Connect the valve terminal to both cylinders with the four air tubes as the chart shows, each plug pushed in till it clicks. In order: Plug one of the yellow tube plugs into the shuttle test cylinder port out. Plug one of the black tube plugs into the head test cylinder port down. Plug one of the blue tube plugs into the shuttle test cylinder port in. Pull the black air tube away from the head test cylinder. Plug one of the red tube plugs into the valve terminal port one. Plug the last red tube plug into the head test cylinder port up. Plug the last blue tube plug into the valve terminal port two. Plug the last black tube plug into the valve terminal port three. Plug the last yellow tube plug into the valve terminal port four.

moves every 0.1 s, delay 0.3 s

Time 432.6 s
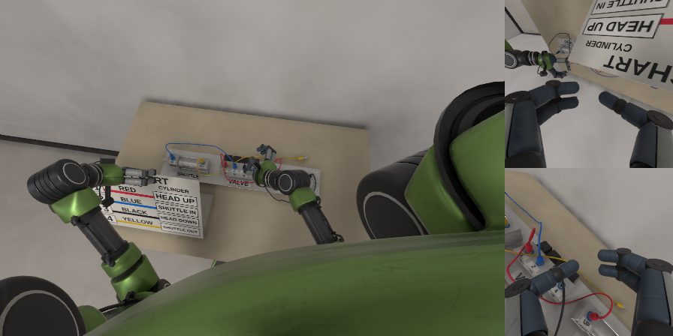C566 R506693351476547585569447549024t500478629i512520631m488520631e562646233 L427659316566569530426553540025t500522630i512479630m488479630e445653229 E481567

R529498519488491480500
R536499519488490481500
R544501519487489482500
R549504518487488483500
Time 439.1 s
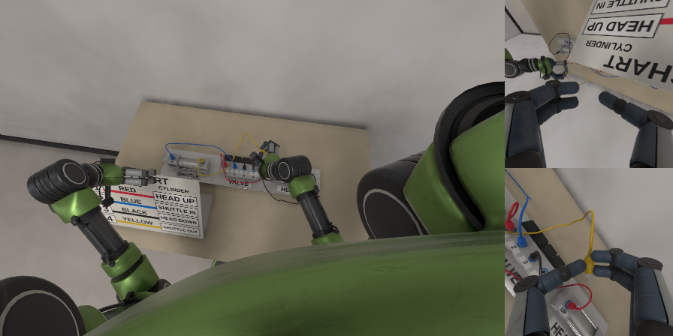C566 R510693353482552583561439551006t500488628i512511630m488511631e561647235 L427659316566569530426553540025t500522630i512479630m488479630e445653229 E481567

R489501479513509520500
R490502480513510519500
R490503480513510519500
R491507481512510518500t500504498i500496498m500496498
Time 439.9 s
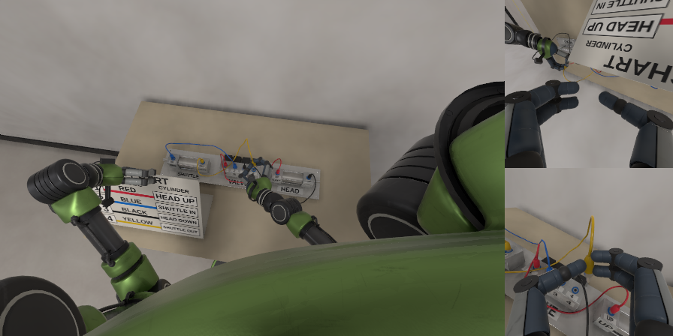C566 R501694340486518597591464520006t500488628i512511631m488511631e582642236 L427659316566569530426553540025t500522630i512479630m488479630e445653230 E481567

R492532488511514516500
R494533492509512512500t500505498m500495498
R498533498t500506497i500495497m500495497
R502531505503505503500i500494497m500494497
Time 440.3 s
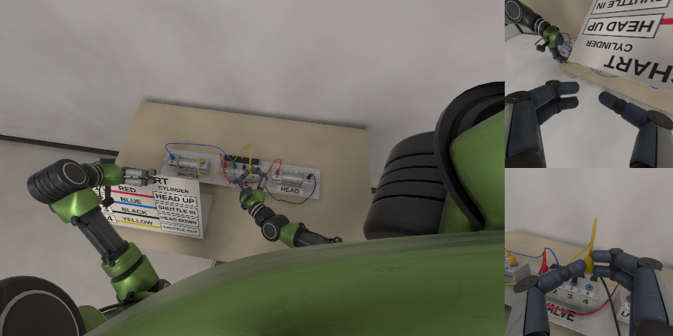C566 R498701335496503600598481504006t500488628i512511631m488511631e580647253 L427659316566569530426553540025t500522630i512479630m488479630e445653229 E481567

R505526513501502501500t500505497i500495497m500495497
R508518520t500504498i500496498m500496498
R510511525
R511505527
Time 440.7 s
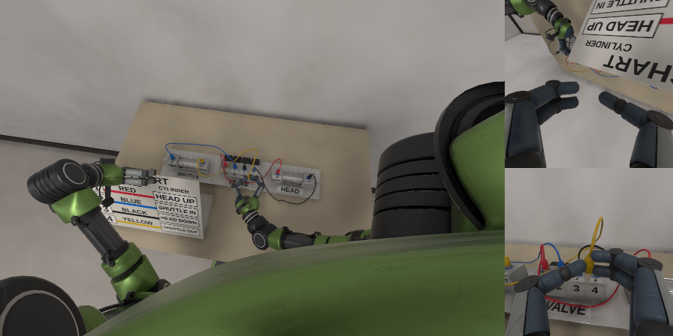C566 R498710334505496600599489495006t500489628i512511631m488511631e571650259 L427659316566569530426553540025t500522630i512479630m488479630e446653229 E481567

R510501526
R509500521
R507499514
R504499508
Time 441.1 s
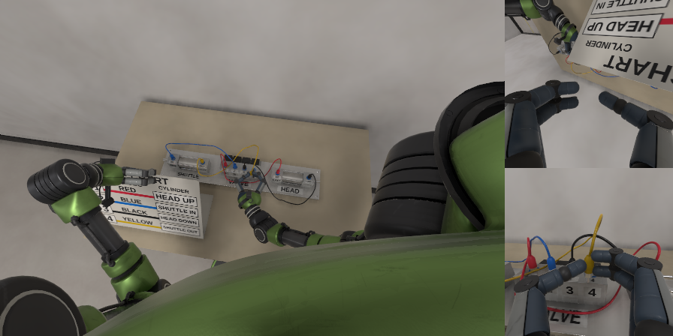C566 R500715343506496600599489494006t500488628i512511631m488511631e564651257 L427659316566569530426553540025t500522630i512479630m488479630e445653229 E481567

hold
hold
hold
hold
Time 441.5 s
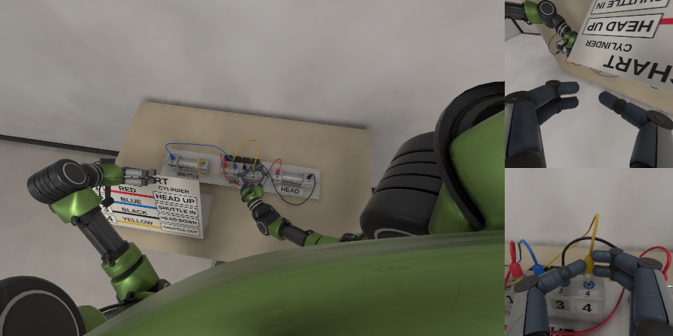C566 R502715347506496600599489494006t500488628i512511631m488511631e563651256 L427659316566569530426553540025t500522630i512479630m488479630e445653229 E481567

R501501499501500500500t500507496i500493496m500493496
R501502500502500499500t500509494i500492495m500492495
R501504500i500491495m500491495
R500505501502500499500
R500506500
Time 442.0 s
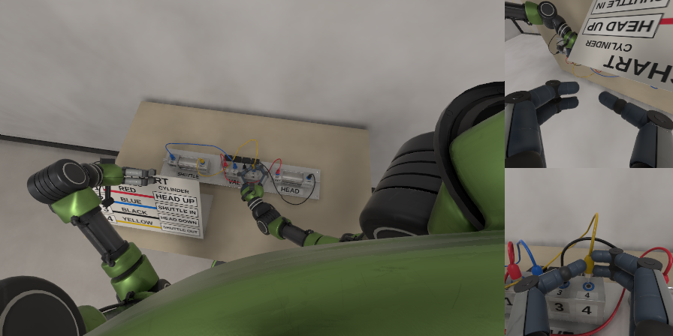C566 R503715348506496600599489494005t500489628i512511631m488511631e563651256 L427659316566569530426553540025t500522630i512479630m488479630e445653229 E481567

R500506500t500508496
R501507499
R501506499
R501506499
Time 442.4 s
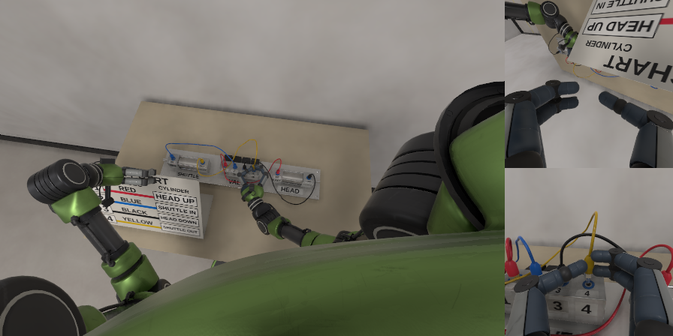C566 R502717348505494600599488494004t500490627i512511631m488511631e560652257 L427659316566569530426553540025t500522630i512479630m488479630e445653229 E481567

R500506499
R501507499t500509495i500490494m500490495
R501507499t500510494i500489494m500489494
R501507499t500512493i500488493m500488493
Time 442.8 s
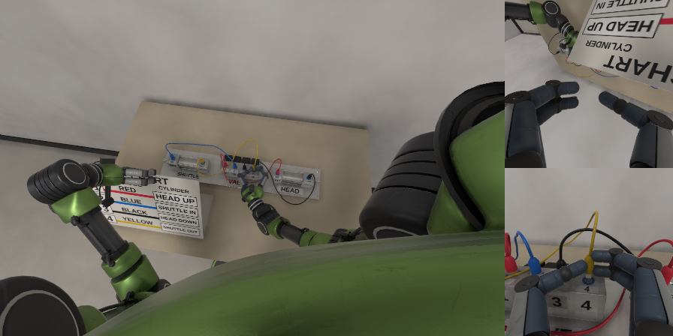C566 R502719348505494600599488494004t500490627i512511631m488511631e558652259 L427659316566569530426553540025t500522630i512479630m488479630e445653230 E481567

R501508499
hold
R501507499m500487493
hold
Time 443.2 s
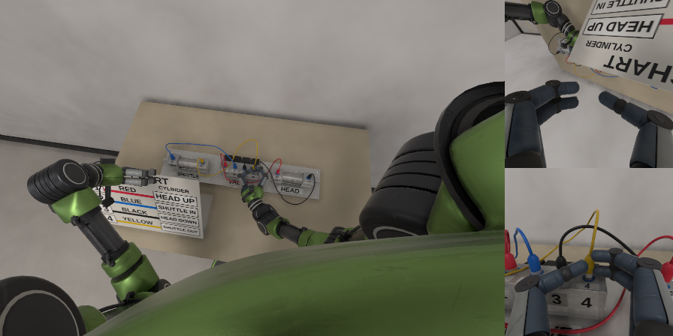C566 R502720349505493600599488494004t500491627i512511631m488512631e557652260 L427659316566569530426553541025t500522630i512479630m488479630e445653230 E481567

hold
hold
R502500499
R502497499
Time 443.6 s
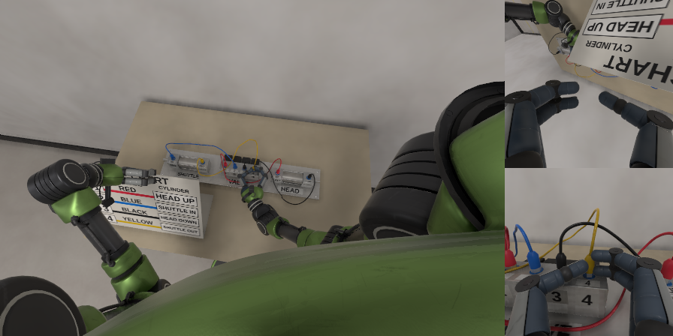C566 R502721349505493600599488494004t500491627i512512632m488512631e556652261 L427659316566569530426553540025t500522630i512479630m488479630e445653230 E481567

R502496499
hold
hold
hold
hold
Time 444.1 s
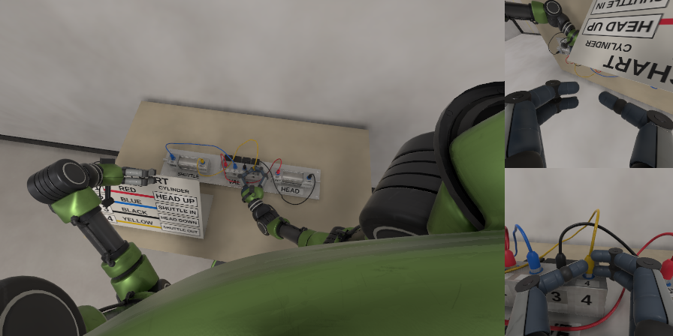C566 R503721348505494600599488494004t500491627i512511631m488511631e557652259 L427659316566569530426554540025t500522630i512479630m488479630e446653229 E481567

hold
R500497499t500510493i500489493m500489493 L501478499t500508499i500493500m500492500
R500497498t500503497i500496495m500496496 L501460499t500516505i500484506m500484506
R500497495t500493501i500505498m500505499 L501458499t500523516i500481515m500481515
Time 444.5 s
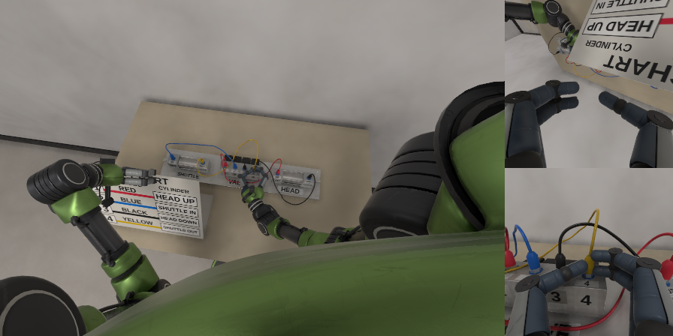C566 R503721348505494600599488494004t500490627i512511631m488511631e557652259 L427659316566569530426553540025t500522630i512479630m488479630e446653229 E481567

R500496490500500500500t500489503i500509500m500509500 Li500485514m500485514
R499494479496500500500t500488504i500510501m500509501 L501489498i500492508
R499488468493500500500t500493502i500506501m500506501 Li500494503m500495503
R499474462488500501500t500498500m500502500
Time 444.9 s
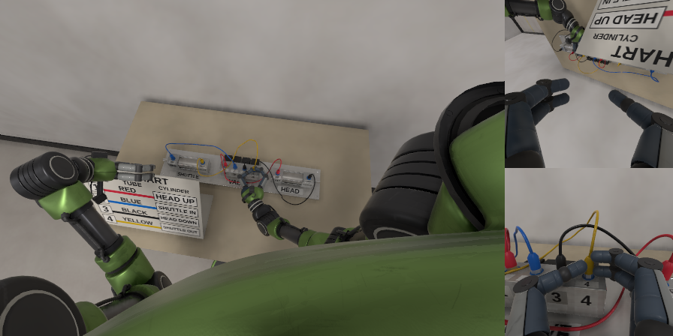C566 R503720347506494600599488494012t500485628i512514630m488515630e558652259 L427649316566569530426553540067t500544643i512460643m488460643e442653234 E481567

R500461462484501502500
R504452474485502505500
R510448488489504508500
R520446502493507511500
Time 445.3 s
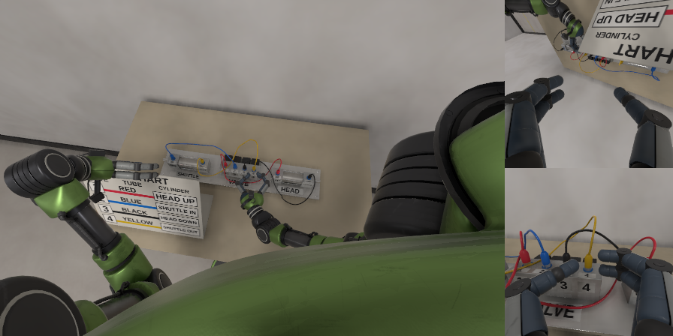C566 R502714337507504600599488494024t500479629i512520631m488520631e573649256 L427648316566569530426553540074t500546646i512455646m488455646e442653235 E481567

R529446509495511513500
R537449512495514514500
R542454512495516515500t500496500i500504500m500504500
R546460511495517515500t500495500i500505500m500505500
